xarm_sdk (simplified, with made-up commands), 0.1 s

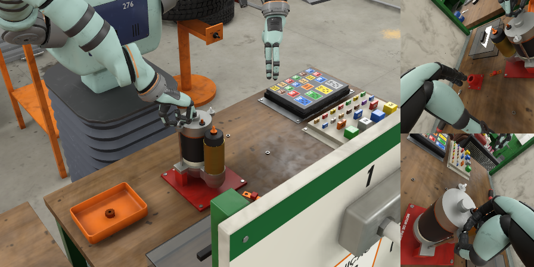R 422 -48 179, 0 0 -100, 49 87 0, 1, tips 14 28 90, 15 47 91, 6 36 54. L 443 212 252, 0 0 -100, -77 64 0, 81, tips 13 10 103, 18 -89 104, 3 -90 105. Base. Camera 1133 -520 795, -64 48 -60, 62 79 -3
right.set_servo_cartesian([422.0, -48.0, 179.4, 179.9, 0.1, 150.7])
right.set_gripper_position(7)
right.move_thumb(14.3, 28.3, 90.3)
right.move_index(15.5, 46.8, 91.5)
right.move_middle(5.6, 36.5, 54.1)
left.set_servo_cartesian([443.1, 211.7, 252.0, 179.9, 0.0, -129.7])
left.set_gripper_position(850)
left.move_thumb(12.6, 10.3, 103.2)
left.move_index(17.9, -89.5, 104.1)
left.move_middle(3.5, -89.5, 105.2)
base.move(0.0, 0.0, 0.0)

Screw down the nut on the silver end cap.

right.set_servo_cartesian([422.5, -48.4, 179.1, 180.0, 0.1, 124.1])
right.set_gripper_position(0)
right.move_thumb(15.4, 35.8, 86.8)
right.move_index(16.6, 40.6, 87.4)
right.move_middle(5.6, 37.0, 53.7)
left.set_servo_cartesian([443.5, 212.3, 251.8, 179.9, 0.0, -129.7])
left.move_thumb(12.7, 10.3, 103.2)
left.move_index(17.9, -89.4, 104.1)
left.move_middle(3.5, -89.7, 105.1)
base.move(0.0, 0.1, 0.0)
